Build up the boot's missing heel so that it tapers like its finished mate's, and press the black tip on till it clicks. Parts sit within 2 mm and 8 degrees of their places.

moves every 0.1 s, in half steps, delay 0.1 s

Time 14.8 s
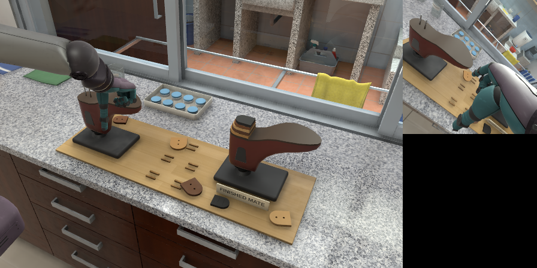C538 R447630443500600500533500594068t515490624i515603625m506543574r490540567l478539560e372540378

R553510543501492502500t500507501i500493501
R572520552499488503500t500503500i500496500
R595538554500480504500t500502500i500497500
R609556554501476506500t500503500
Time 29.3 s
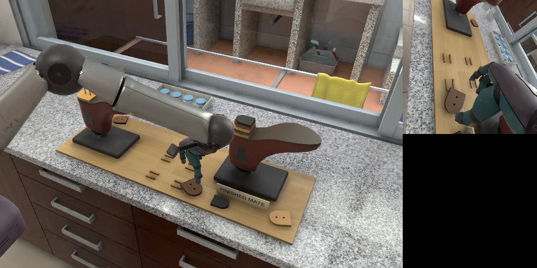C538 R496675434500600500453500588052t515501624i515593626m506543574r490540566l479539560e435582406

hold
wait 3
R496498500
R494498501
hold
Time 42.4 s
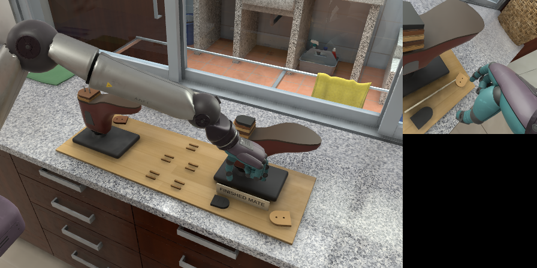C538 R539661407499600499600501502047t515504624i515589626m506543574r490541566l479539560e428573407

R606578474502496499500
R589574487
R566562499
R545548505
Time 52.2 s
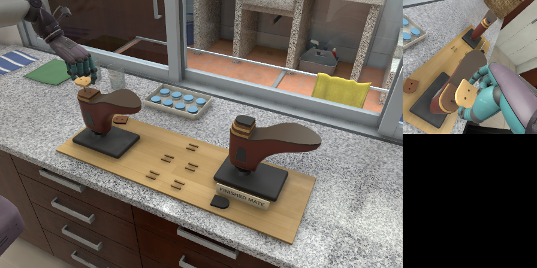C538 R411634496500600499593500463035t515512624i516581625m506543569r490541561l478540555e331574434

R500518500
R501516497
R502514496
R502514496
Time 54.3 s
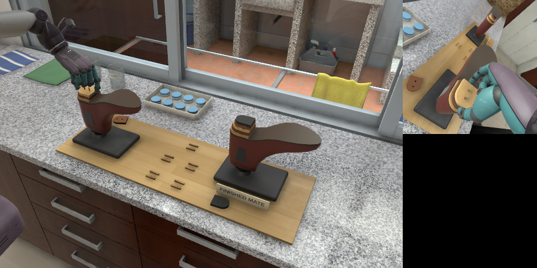C538 R411642497500600499593500463038t515510624i515584625m506543569r490541561l478540555e330576435

R514454519501498502500m500500504
R529454539501494502500m500500504
R542492563500486500500m500500503r500500502l500500501
R551542579500478500500l500500501e546546559
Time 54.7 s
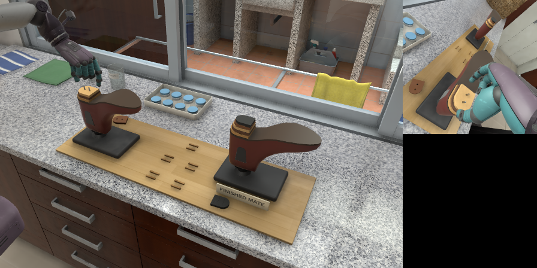C538 R414635501499600500594501465044t515506624i515587625m506543573r490541563l478540557e336576438

R553590580500474500500r499500502
R548614574502472499500
R540626560502472499500r500499501l501499501
R532630548502474499500r500499501
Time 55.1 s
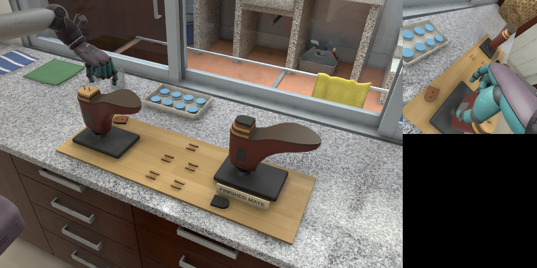C538 R422650515500600499598500479044t515506624i515587625m506543574r490541565l478540558e343586449

R524620535502480499500
R517608523503486501500l500500501
R510584513503492501500
R508562505
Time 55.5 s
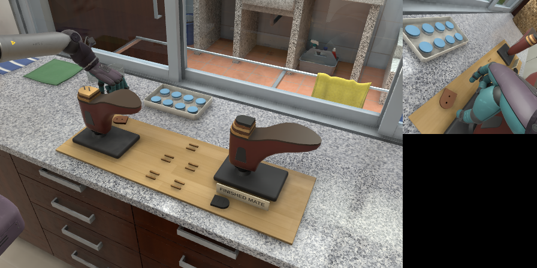C538 R426670522500600499600500491044t515506624i515587625m506543574r490540566l479539559e346595454

R506536501502498499500
hold
hold
hold
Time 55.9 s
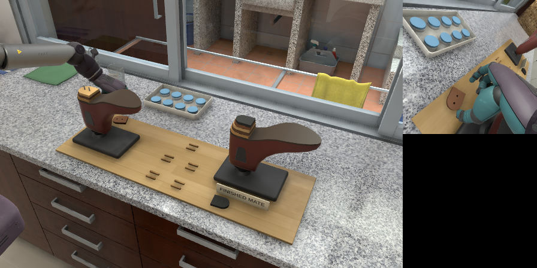C538 R427676522500600500600500492044t515506624i515587625m506543574r490540566l478539560e346598455

hold
R501510497t500501500
R501522497
R499538498
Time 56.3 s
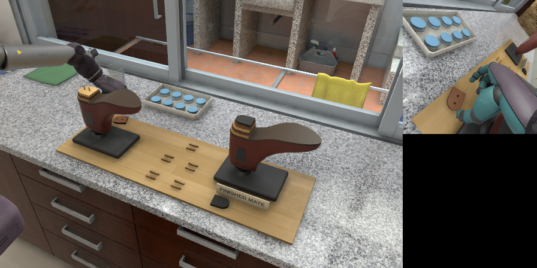C538 R427679522500600500600500492043t515507624i515587625m506543574r490540566l478539560e346598455

R499544498
R499548498
R501544497501500497500
R501536497
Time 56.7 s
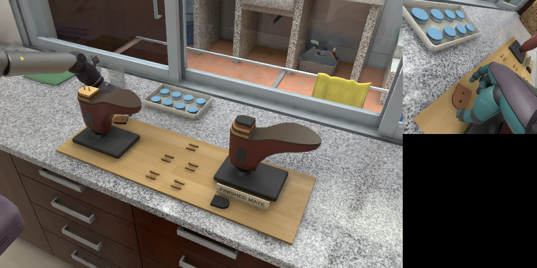C538 R426686523500600500600500492043t515507624i515587625m506543574r490540566l478539560e346603457

R501528497
hold
hold
hold
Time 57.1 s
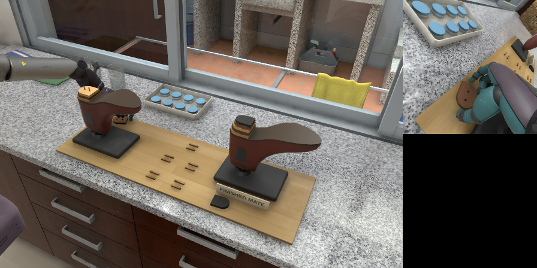C538 R426689523501600500600499492043t515506624i515587625m506543574r490540566l478539560e346605457

R502500496t500505500i500495500
hold
Ri500495500
Rt500505500i500495500
Ri500495500
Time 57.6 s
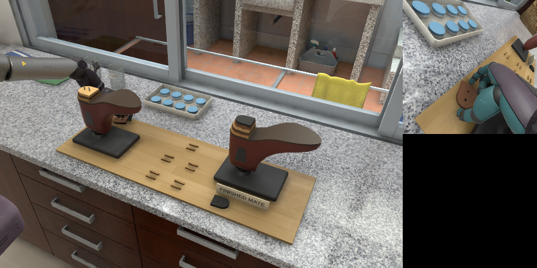C538 R426689522501600500600499492037t515509624i515580625m506543574r490540566l478539560e346605457

Rt500505500i500495500
R502500496500500500500i500495500
Rt500501500i500499500
Rt500505500i500496500m500500499r500500499l501500499
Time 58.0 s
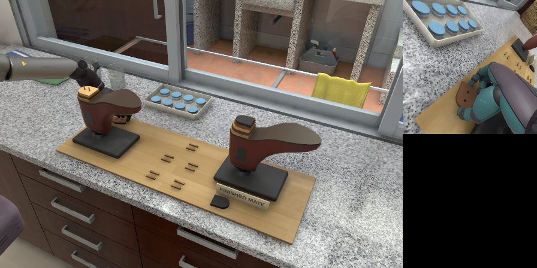C538 R427689522501600500600499492034t515510624i515576625m506543574r490540566l478539560e346605457

Rm500500497r500500497l501500497
Rt500506500
Rt500506500i500495499m500500497r500500497l500500497
R499490498
R496472500
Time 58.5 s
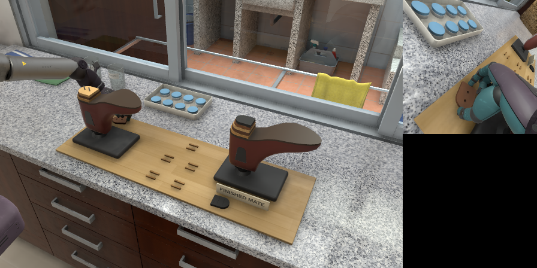C538 R427689522501600500600499492033t515511624i515576625m506543570r490540562l479539556e346605457

R488446503500502500500t500505500i501497500m500500499r500501499
R475420506e484470486
R464396506500508500500
R454378503500514500500
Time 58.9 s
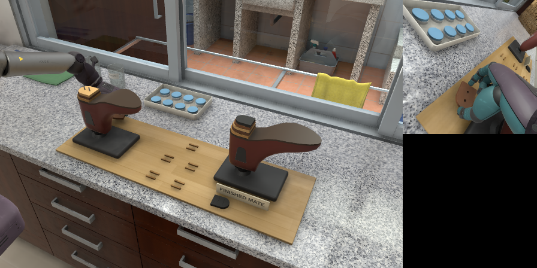C538 R424680523501600500600499491033t515512625i515577626m506543569r490541561l479539556e344600455

R449364494500522500500
R448356481500526500500
R451356462500528500500
R458360444500530500500
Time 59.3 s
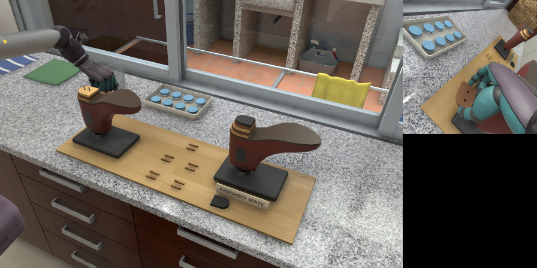C538 R415657522501600500598499479033t515512625i515577626m506543569r490541561l479539556e340590450

R467370421500530500500
R476386402498530501500e465440444
R488412387498526501500
R497442386498520501500
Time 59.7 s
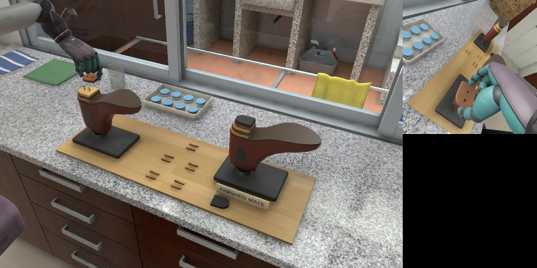C538 R409635509501600500593499462033t515512625i515577626m506543569r490541561l479539556e334579440

R503472399498514501500
R506492419
R506502445
hold
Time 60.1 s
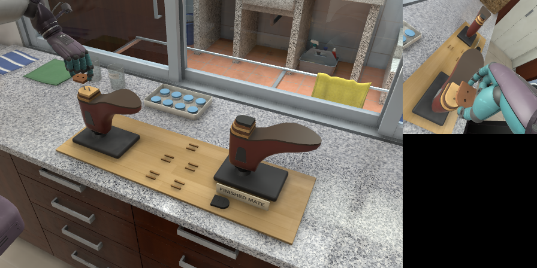C538 R409631492501600500589499455033t515512625i515577626m506543569r490541561l479539556e330572432

hold
R501500494
hold
hold
R506502510501500497500
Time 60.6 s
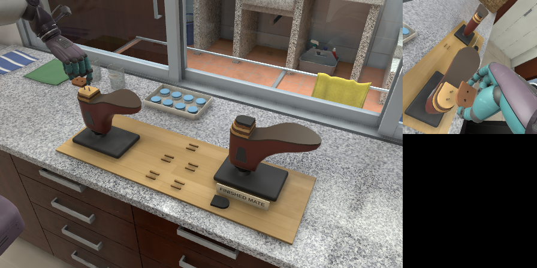C538 R410631491501600499589499455033t515512625i515577626m506543569r490541561l479539556e329572431

R511508521
R514518529501500497500
R513524525501500497500
R508524514
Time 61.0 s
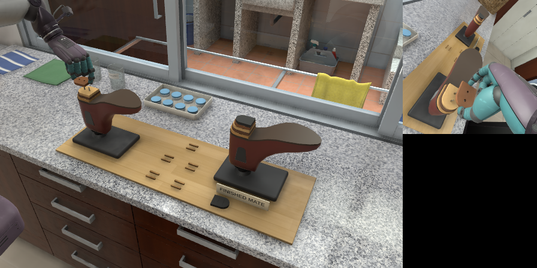C538 R411633495503600499589497455033t515512625i515577626m506543569r490541561l479539556e331575435

R503520505
R502518499
R502516496
R502514496
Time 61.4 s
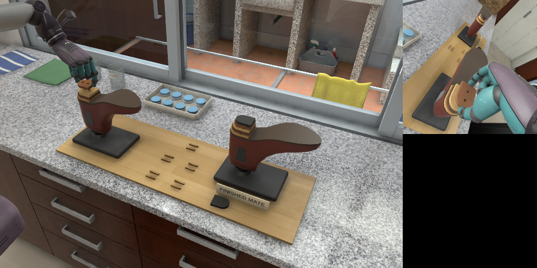C538 R412637496503600499589497455033t515512625i515577626m506543569r490541561l479539556e330577436

R501514497
R501514497
R501516497
hold
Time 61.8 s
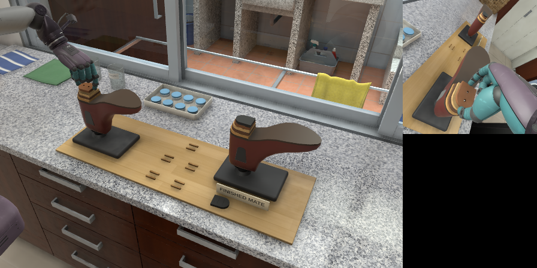C538 R412640496503600500589497455033t515512625i515577626m506543569r490541561l479539556e330578437

hold
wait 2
Rt500502500i500498500
Rt499500500i500499500
R502496496t500498500i500502500
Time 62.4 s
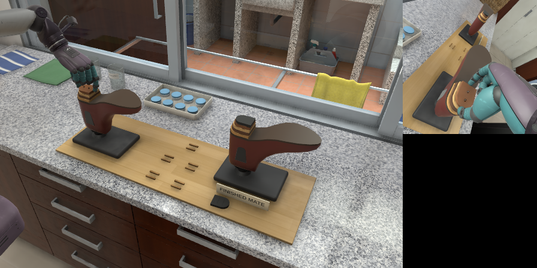C538 R412640496503600499589497455034t515511625i515577626m506543569r490541561l479539556e330578437

R502492496t500496500i500504500
R504480495t500493500i500510500m500500501r500500501l500500501
R508464490t500496500i500508500m500500503r500500502l500500502
R522446472t500499500m500500504
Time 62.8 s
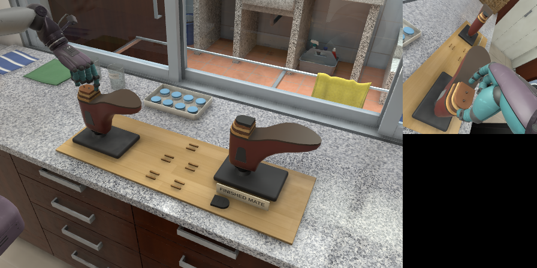C538 R412638496503600499589497455044t515506625i515586626m506543570r490541562l478539557e331577436

R541436453r500500502l500500502
R568442424m500500502r500500502
R588458403r500500502l501500502e520456468
R603480389501498502500r500500502e524458471
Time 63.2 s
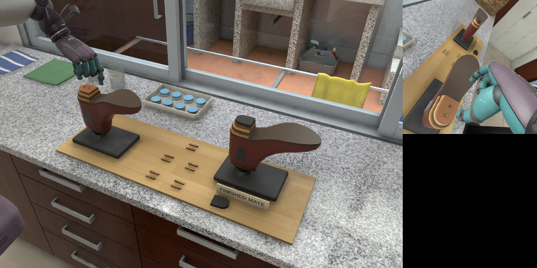C538 R422628486503600500589497455043t515506625i515587626m506543574r490541565l478539559e334569431

R608498383
R611514383
R612524385500498500500
R613532390
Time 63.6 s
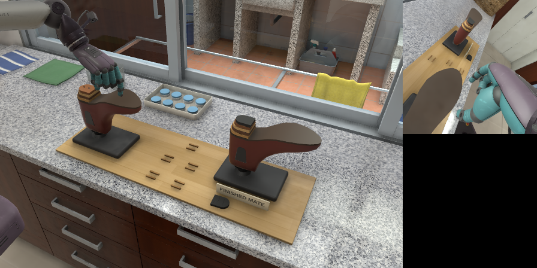C538 R443630464502600500590499456043t515506625i515587626m506543574r490541566l479539560e340563428

R614538391500498500500
R614544396
R615550397500498500500
R617556404
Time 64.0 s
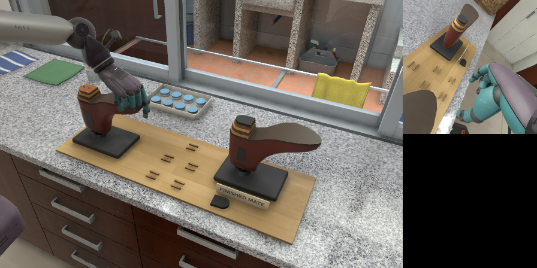C538 R460637449501600500590499457043t515506625i515587626m506543574r490541566l479539560e353560429

R619560407501498502500
R620566413
R621570418
R620578425502498499500
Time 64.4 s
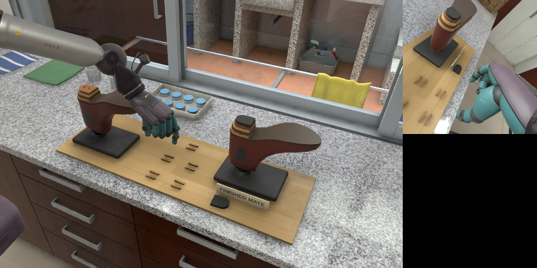C538 R480648434500600500591500458043t515506625i515587626m506543574r490541566l479539560e373562433

R620582432
R618588443
R615590454
R604588466
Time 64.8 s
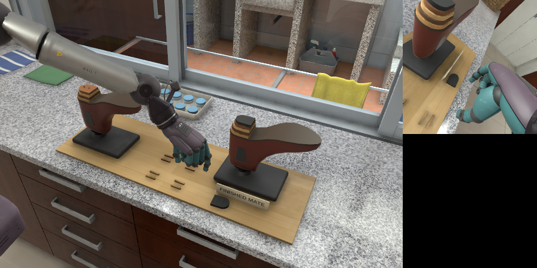C538 R503664423500600500591500459043t515506625i515587626m506543574r490541566l479539560e396569434

R589580477
R568564488
R546548495
R527528497
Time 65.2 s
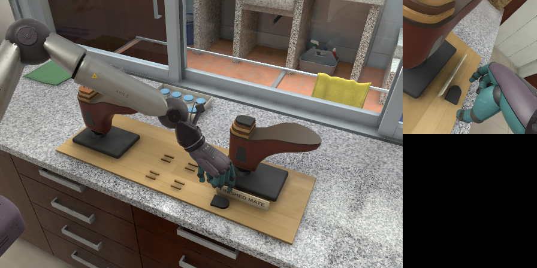C538 R514674421500600500591500459043t515506625i515587626m506543574r490541566l479539560e411579434

R512512500500500500500
hold
hold
hold
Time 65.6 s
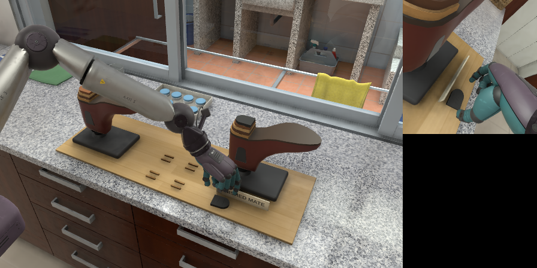C538 R516676421500600500591500459043t515506625i515587626m506543574r490541566l479539560e413580434

hold
hold
R496498500
hold
R496498500
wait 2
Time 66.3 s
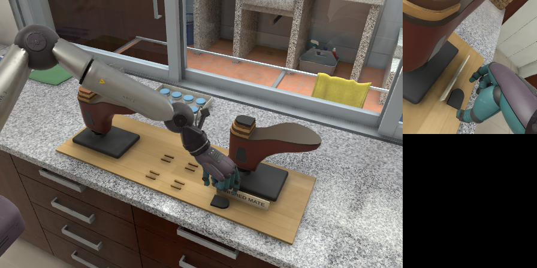C538 R515676421500600500591500459043t515506625i515587626m506543574r490541566l479539560e412580434

R506500501504496510500t500501500i500499500
R512502504508490521500t500502500i500498500r500500499l500500499
R515508505515484535500t500501500i500499500r500499500l500499500
R511516503520480544500t500502500i500498500r500500499l500500499
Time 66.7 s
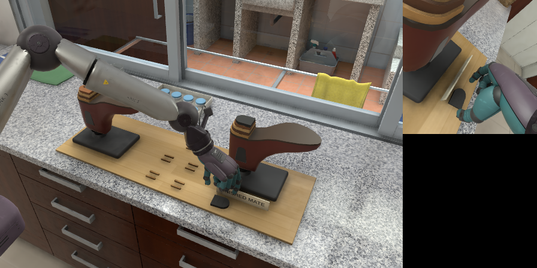C538 R517677422489599504592511463042t515508625i515586626m506543574r490540566l479539559e418579428

R504522502522480543500t500499500i500501500r500500501l500500501
R498524501521482537500t500502500i500498500m500500499r500500499l500500499
R492524503515488524500t500499500i500501500m500500501r500500501l500500501
R489522502
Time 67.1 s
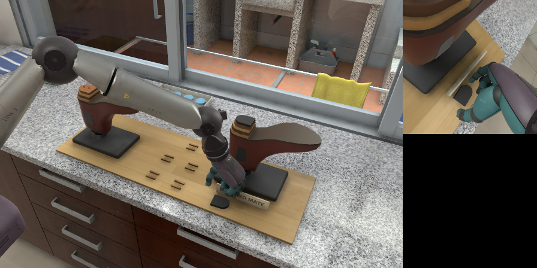C538 R516681423466593513590536476041t515508625i515585626m506543574r490540566l478539560e429581416

R491514501t500499500
R493508500
hold
hold
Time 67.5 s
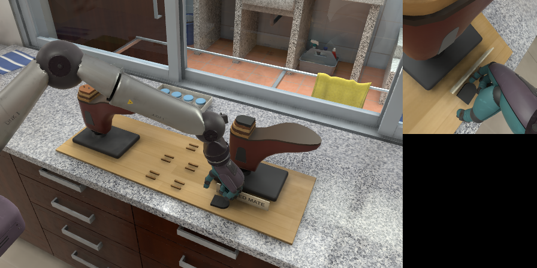C538 R515683423465593513590537477042t515508625i515586626m506543575r490540566l478539560e430582415

hold
R497484499
R498468497
R499448491
R499444484
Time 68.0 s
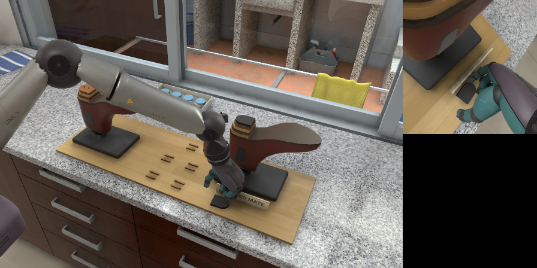C538 R515679423465593513590537476042t515508625i515586626m506543575r490540566l478539560e429580415

R500464477
R499490475
R497506480
hold
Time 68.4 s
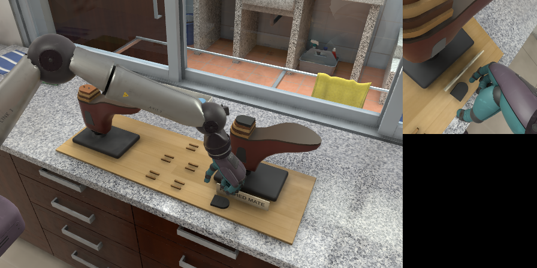C538 R516675419465593513590537476042t515508625i515586626m506543575r490540566l478539560e429577413

hold
hold
R498508501494504490500
R498520504489508479500t500502500i500498500m500500498r500500498l501500498
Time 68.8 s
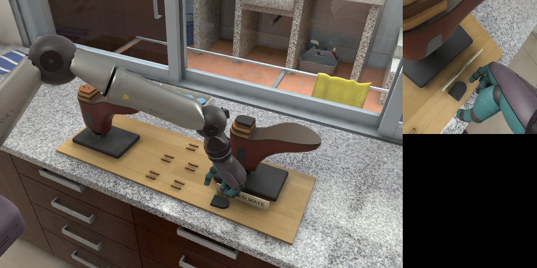C538 R516677419468594512590534475042t515508625i515586626m506543575r490540566l478539560e428578413

R494532506481514462500t500499500i500501500m500501500r500500499l500500499
R493536507478518453500t500502500i500498500m500500499r500500499l500500499
R492540505478518453500t500499500i500501500m500500501r500500501l500500501
R494542506483514461500t500502500i500498500m500500499r500500499l501500500
